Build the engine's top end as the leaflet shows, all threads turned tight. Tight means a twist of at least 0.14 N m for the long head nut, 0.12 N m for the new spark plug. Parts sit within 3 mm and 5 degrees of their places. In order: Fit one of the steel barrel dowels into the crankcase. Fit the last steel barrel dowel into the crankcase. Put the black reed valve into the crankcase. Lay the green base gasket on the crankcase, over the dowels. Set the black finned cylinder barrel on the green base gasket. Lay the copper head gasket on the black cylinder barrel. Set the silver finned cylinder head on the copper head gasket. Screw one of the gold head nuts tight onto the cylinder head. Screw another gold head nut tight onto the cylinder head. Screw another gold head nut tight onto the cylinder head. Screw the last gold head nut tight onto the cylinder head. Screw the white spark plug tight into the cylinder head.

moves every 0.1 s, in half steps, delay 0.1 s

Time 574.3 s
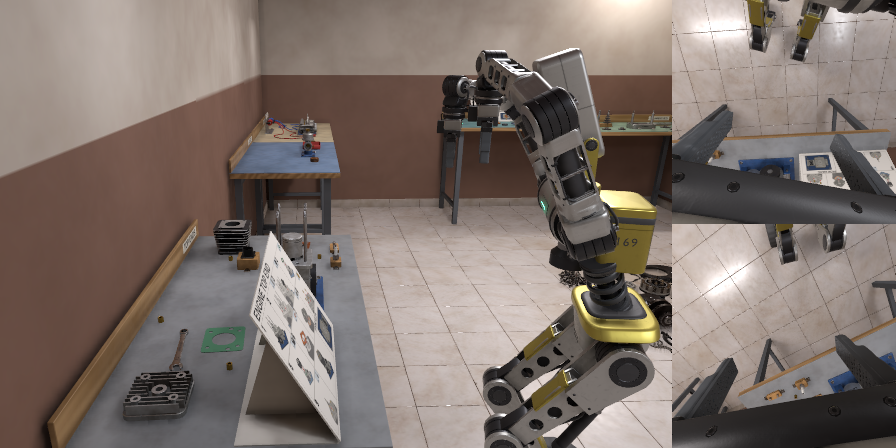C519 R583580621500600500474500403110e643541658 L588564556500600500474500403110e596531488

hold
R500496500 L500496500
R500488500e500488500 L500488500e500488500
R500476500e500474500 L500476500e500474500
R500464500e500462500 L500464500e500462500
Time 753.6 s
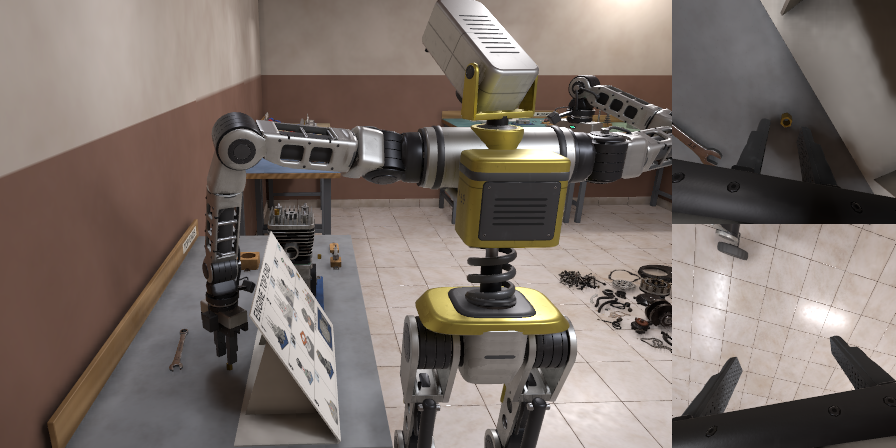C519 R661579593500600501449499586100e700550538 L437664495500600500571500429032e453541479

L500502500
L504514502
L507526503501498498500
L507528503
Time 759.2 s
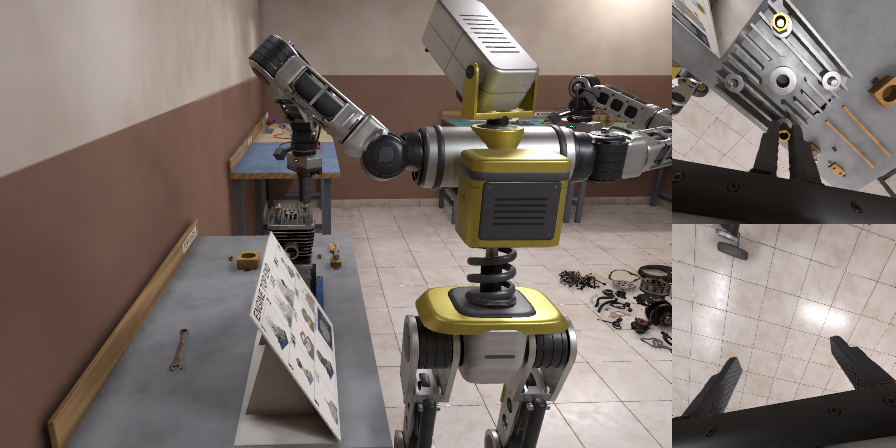C519 R661579593500600501449499586100e700550538 L477600585500600500447500585012e466508524

L499510502
L499510502
L499514502
L499502502
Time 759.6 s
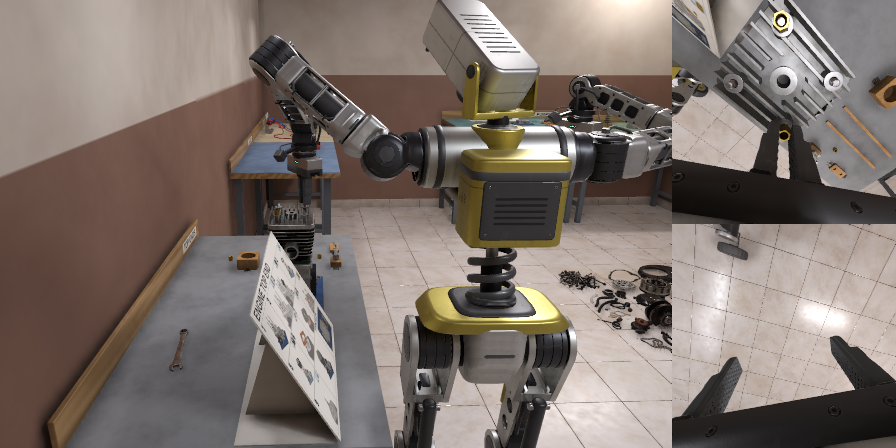C519 R661579593500600501449499586100e700550538 L477601585500600500447500585012e466508525

hold
hold
hold
hold
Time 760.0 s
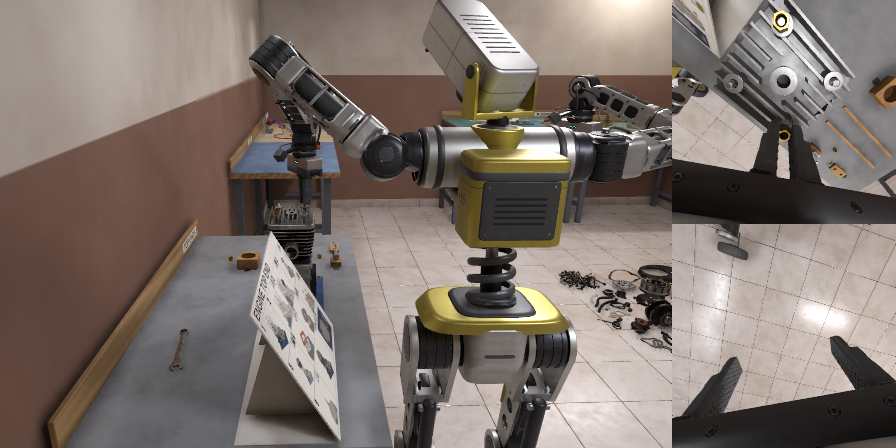C519 R661579593500600501449499586100e700550538 L477601585500600500447500585012e466508525

hold
L499502502500508500500
L499502502500546500500
L500502500500586500500
L500502500500606500500
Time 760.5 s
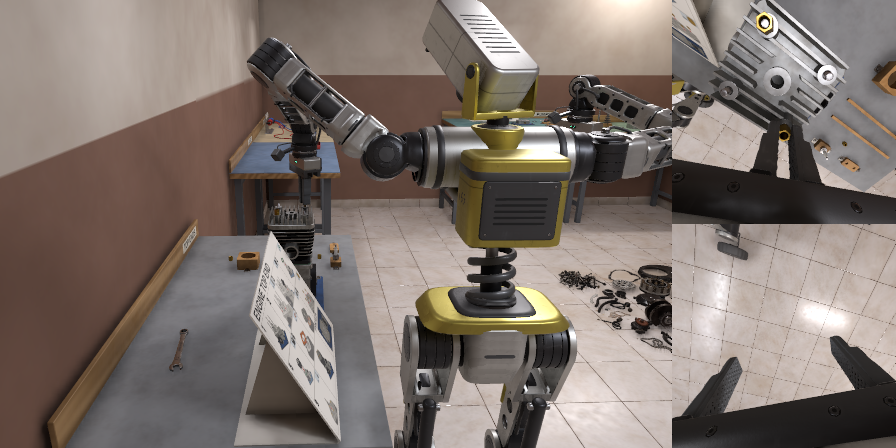C519 R661579593500600501449499586100e700550538 L477601585500600500466500594012e465509524

L500502500500610500500
L500502500500612500500
L500502500500612500500
L500502500500612500500
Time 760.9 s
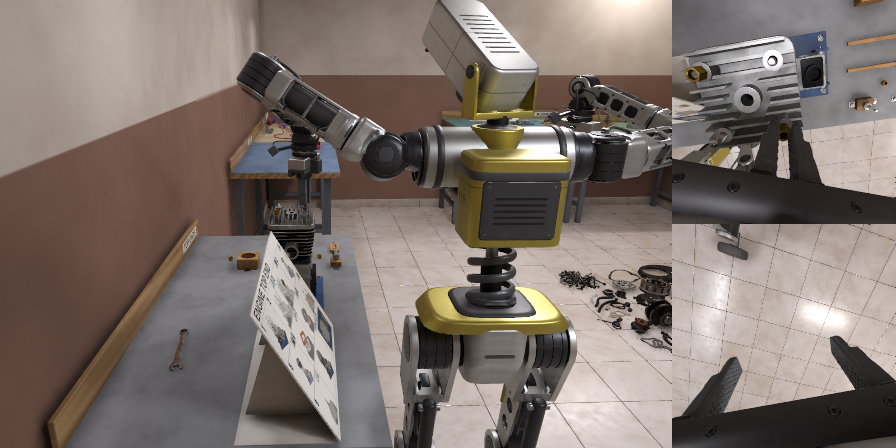C519 R661579593500600501449499586100e700550538 L477601585500600500545500590012e459516522

L500502500500610500500
L500502500500610500500
L500502500500610500500
L500502500499610502500
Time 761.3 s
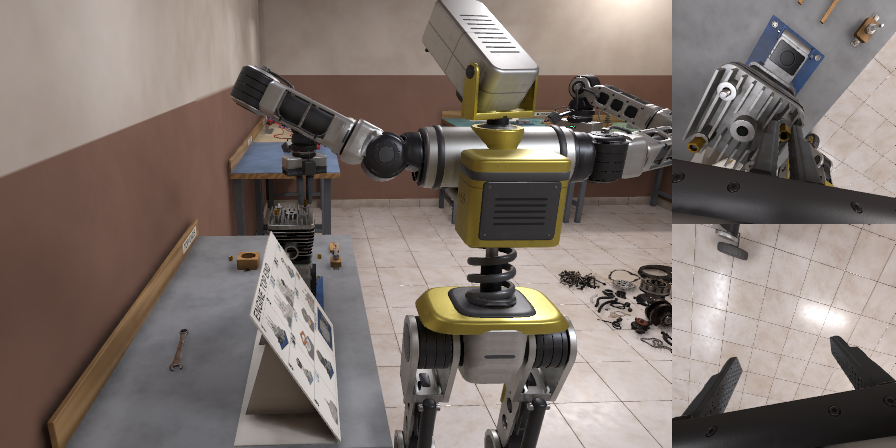C519 R661579593500600501449499586100e700550538 L477601585500600500596500530012e456522520

L500502500500610500500
L500502500500610500500
L498502499500610500500
L498502499500610500500
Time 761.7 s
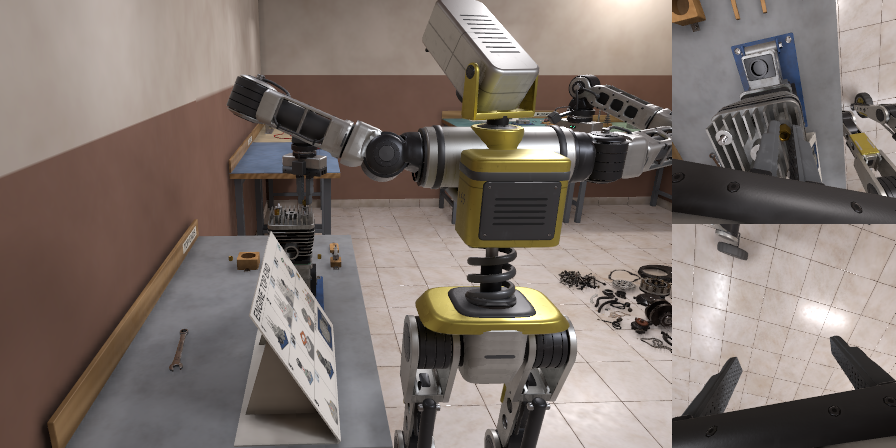C519 R661579593500600501449499586100e700550538 L477601585500600500588500452012e454526520

L498502499500610500500
L498502499500612500500
L498502499499612502500
L498502499499610502500
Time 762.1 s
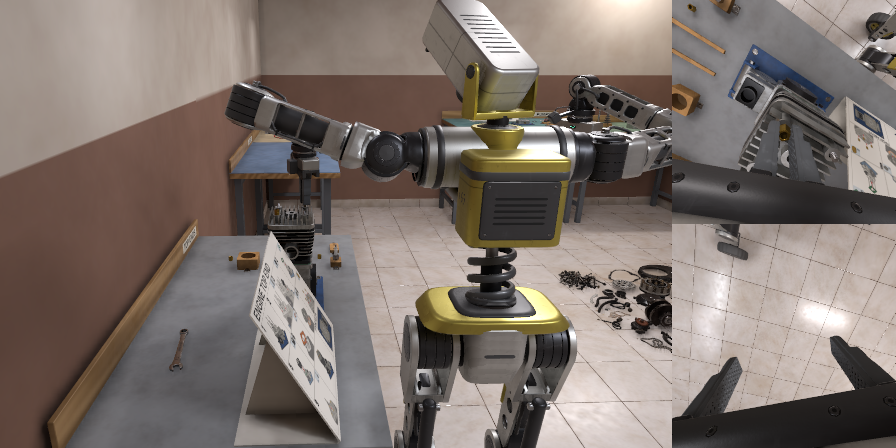C519 R661579593500600501449499586100e700550538 L477601585500600500525500403012e452530519

L498502499499610502500
L498502499500610500500
L498502499500610500500
L497502501499610502500
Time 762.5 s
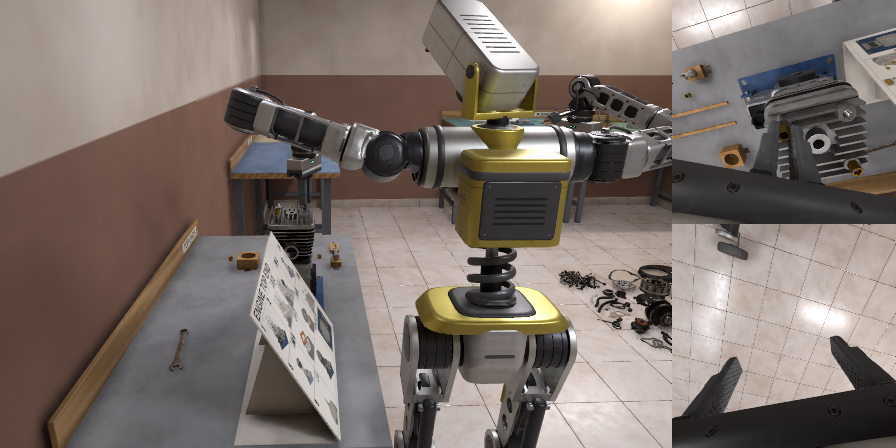C519 R661579593500600501449499586100e700550538 L477601585500600501448500415012e451532519

L499502502499610502500e497512503
L499502502499610502500
L499502502500604500500
L499502502500566500500
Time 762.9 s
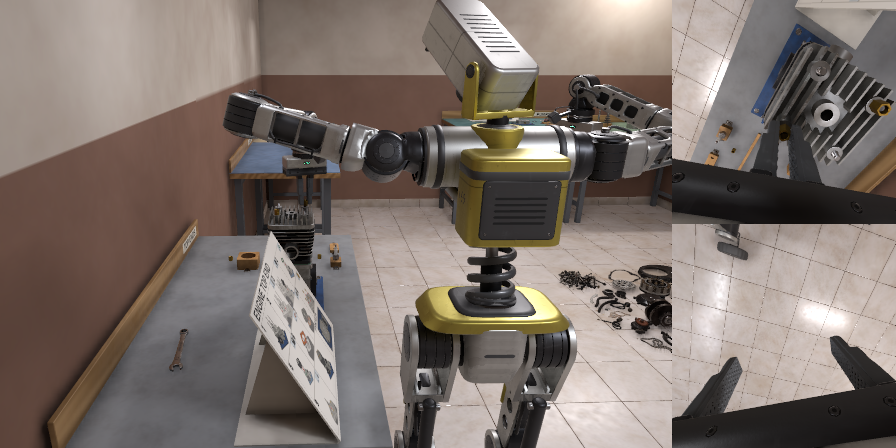C519 R661579593500600501449499586100e700550538 L477601585500600500402500478012e450534519

hold
L499502502500504500500
hold
hold
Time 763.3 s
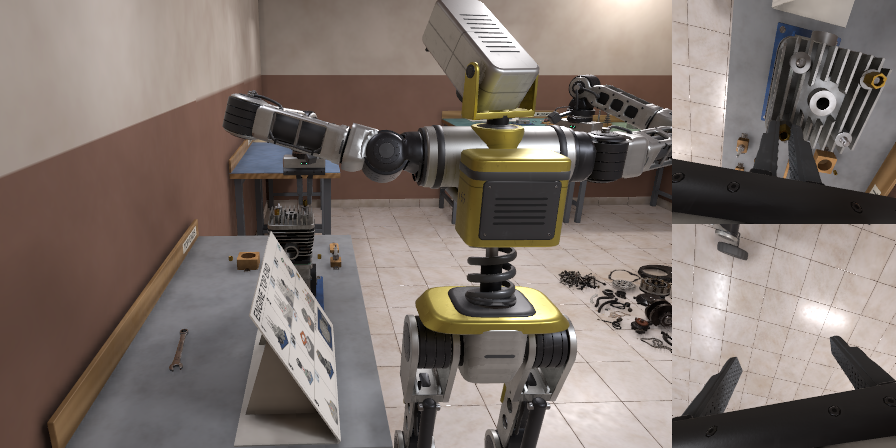C519 R661579593500600501449499586100e700550538 L477601585500600500400500499012e450535519

L499502502500498500510
hold
L500502500
hold
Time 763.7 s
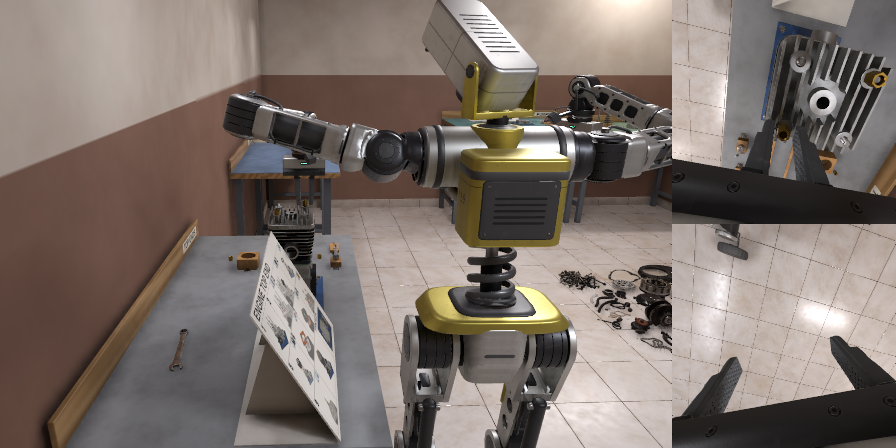C519 R661579593500600501449499586100e700550538 L477602585500600500400500498022e450535519

L500500500500492500500
L500500500500452500500
L500500500500408500500
L500498500502386501500
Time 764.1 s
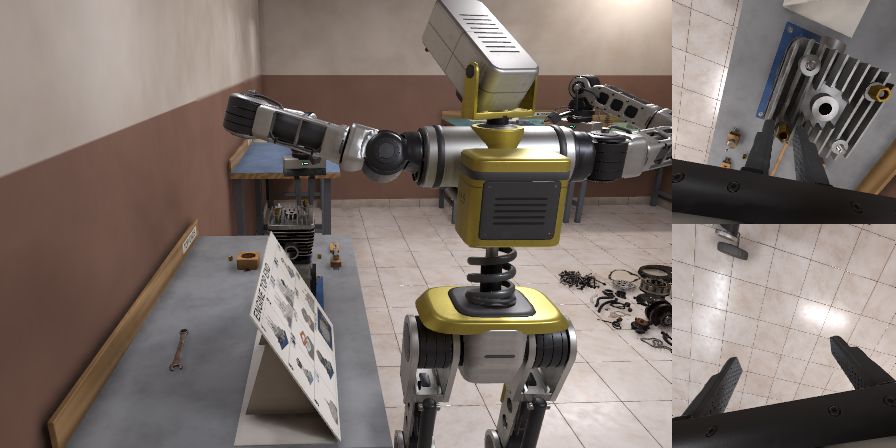C519 R661579593500600501449499586100e700550538 L477602585500600500403500475022e450534519

L500498500500382500500
L500500500500380500500e502494501
L500500500500380500500
L500502500500380500500
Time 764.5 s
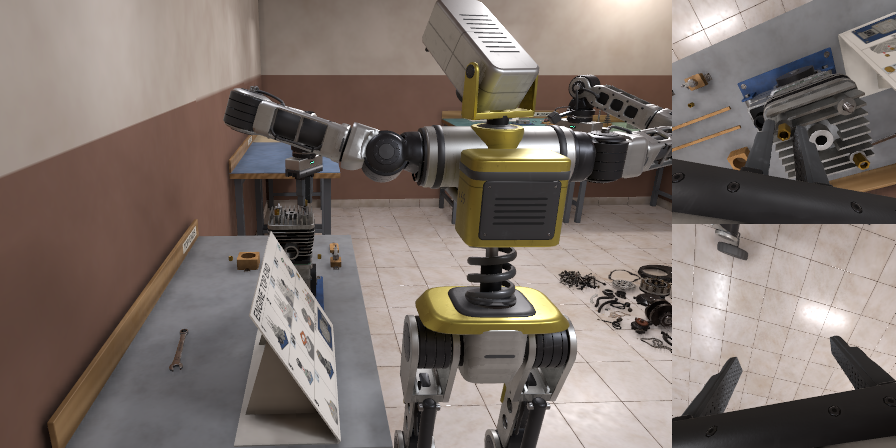C519 R661579593500600501449499586100e700550538 L477601585499600500457500410022e451532519

L500500500503382499500
L500500500503382499500
L500500500501380498500
L500500500500380500500
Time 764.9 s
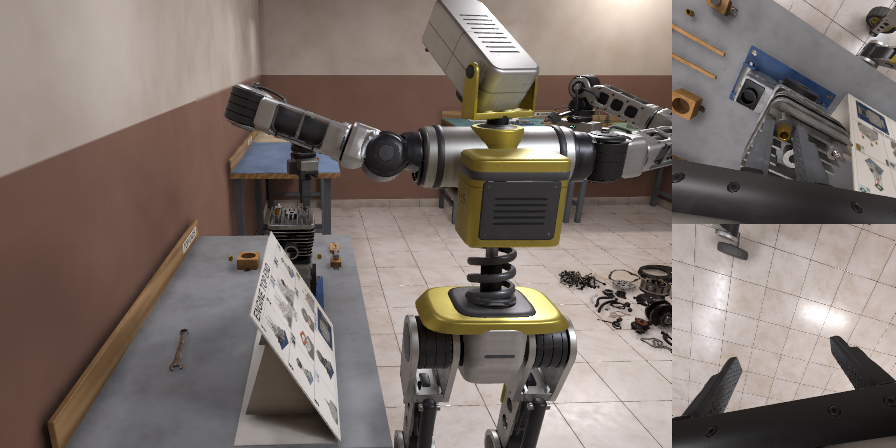C519 R661579593500600501449499586100e700550538 L477602585500600501541501409022e452530519

L502500501500380500500e507484505
L500500500500380500500
L500500500500380500500
L500500500500382500500
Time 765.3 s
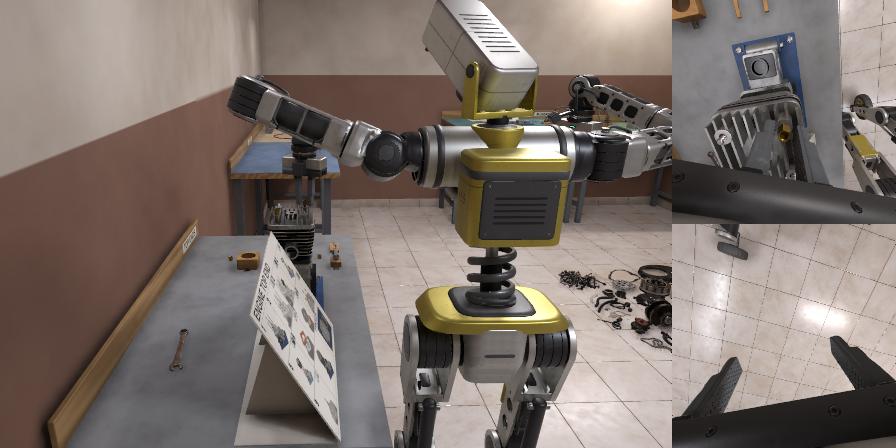C519 R661579593500600501449499586100e700550538 L477602585499600500596501473022e453526520

L500500500501382498500
L500500500503380499500
L500498500500380500500
L500498500500382500500
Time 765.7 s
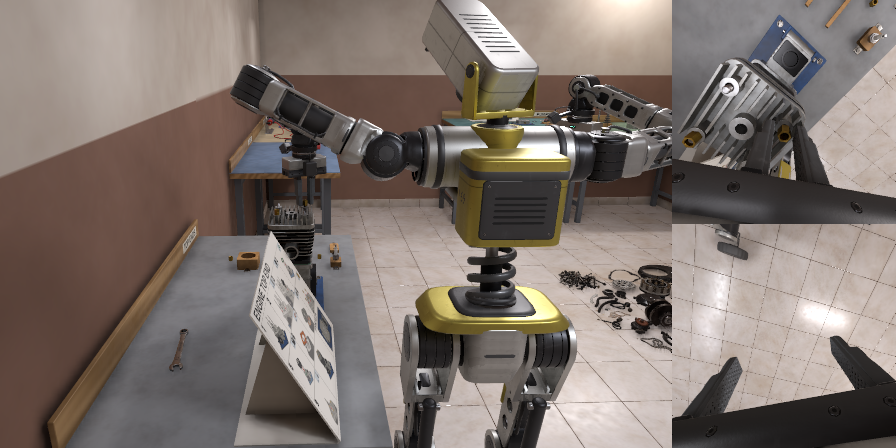C519 R661579593500600501449499586100e700550538 L477602585500600501583500556022e456521520

L500500500500382500500e517476507
L500500500500380500500
L500500500500380500500
L500500500500380500500
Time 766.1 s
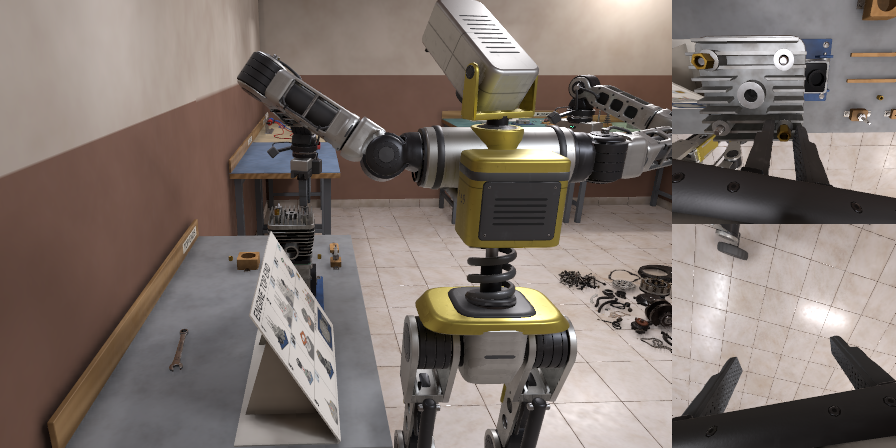C519 R661579593500600501449499586100e700550538 L477601585499600500510500600022e460515522

L500500500501390498500
L500500500500430500500
L500500500500474500478
L500500500500496500500
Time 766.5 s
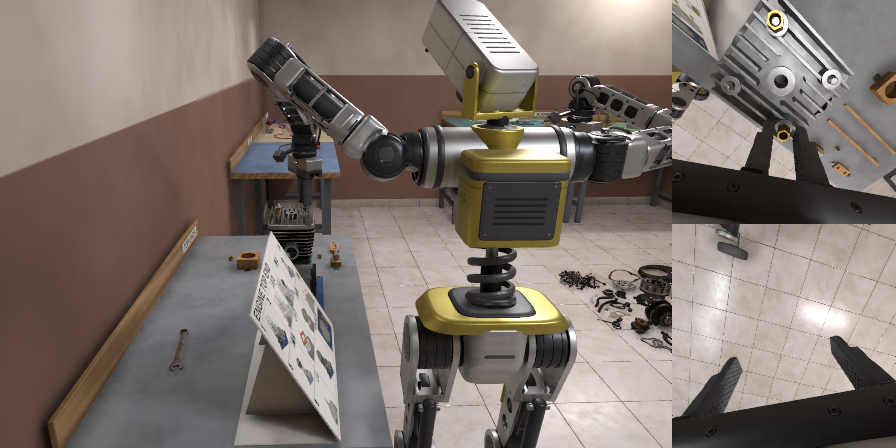C519 R661579593500600501449499586100e700550538 L477601585499600500449500586017e465509524

hold
hold
L500500500500508500500
L500500500500546500500
L500500500500588500500
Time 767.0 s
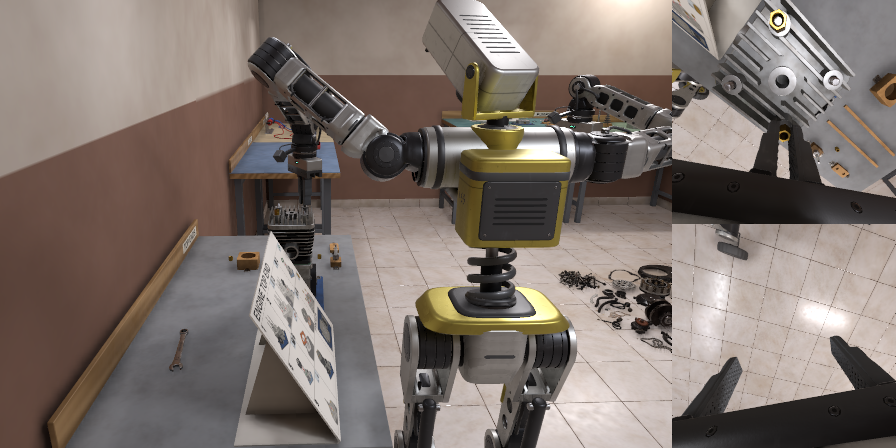C519 R661579593500600501449499586100e700550538 L477601585499600500450500587012e465509525

L500500500500610500500
L500500500500614500500
L500500500500614500500
L500500500500614500500
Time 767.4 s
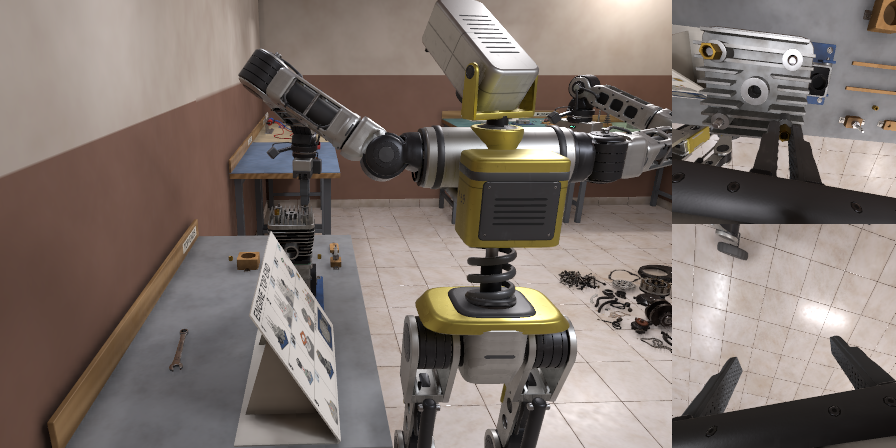C519 R661579593500600501449499586100e700550538 L477601585500600500520500598012e460515522

L500500500500614500500
L500502500499614502500
L500502500499614502500
L500502500500614500500
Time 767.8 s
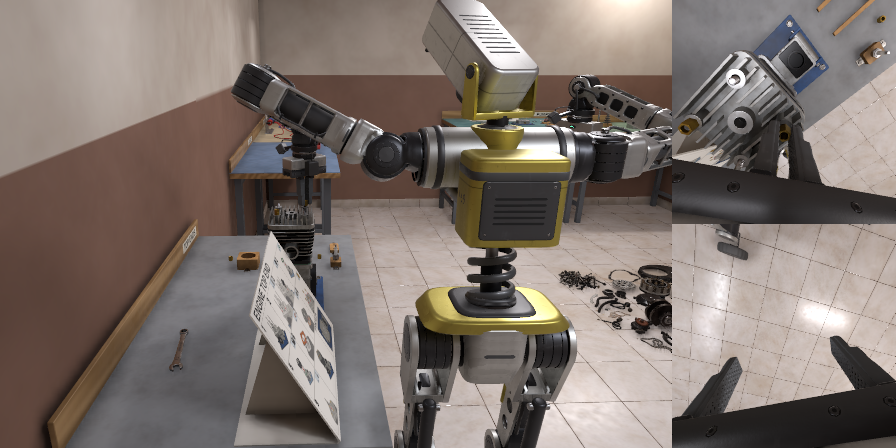C519 R661579593500600501449499586100e700550538 L477601585500600500586500551012e456521521

L500502500500614500500
L500502500499614502500
L500502500500614500500
L500502500500614500500
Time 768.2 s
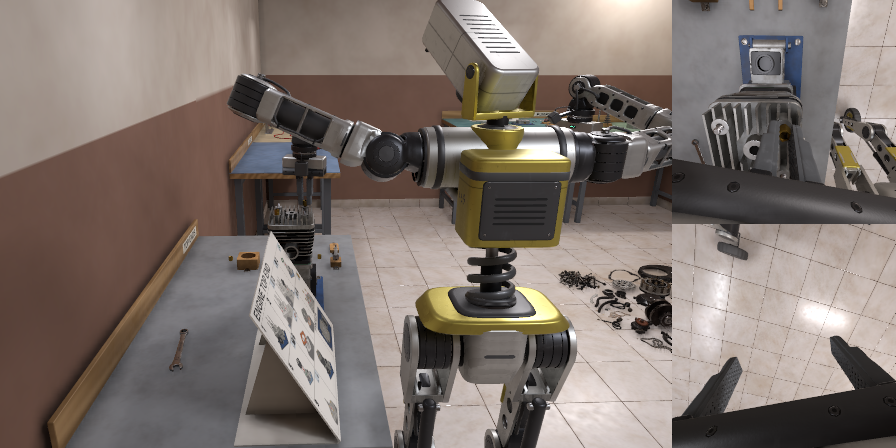C519 R661579593500600501449499586100e700550538 L477601585500600500596501471012e454526520

L500502500499614502500
L500502500499614502500
L500502500499614502500
L500502500500614500500
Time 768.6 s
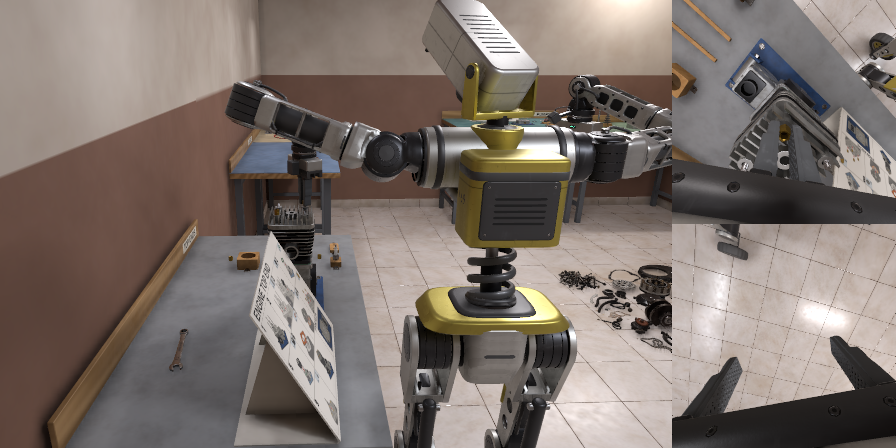C519 R661579593500600501449499586100e700550538 L477602585500600501542501409012e452529519

L500502500500614500500
L500502500499614502500
L500502500499614502500e496514500
L500502500499614502500
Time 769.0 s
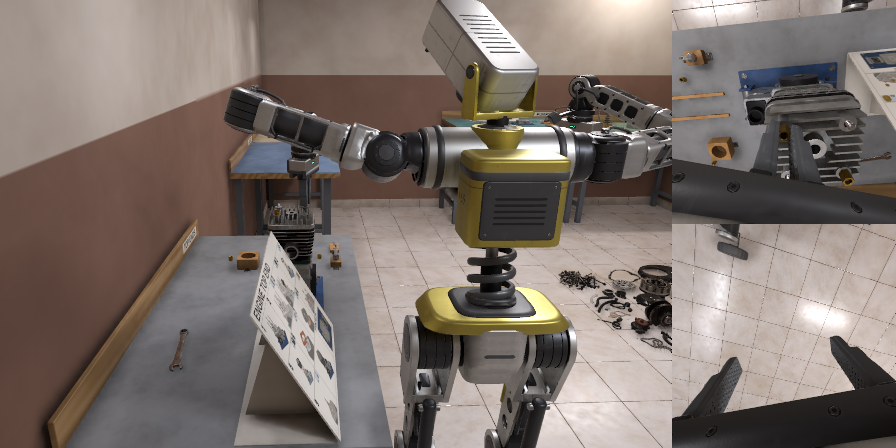C519 R661579593500600501449499586100e700550538 L477602585500600501461500408012e451532519

L500502500500614500500
L500502500500614500500
L500502500499614502500
L500502500499606502500
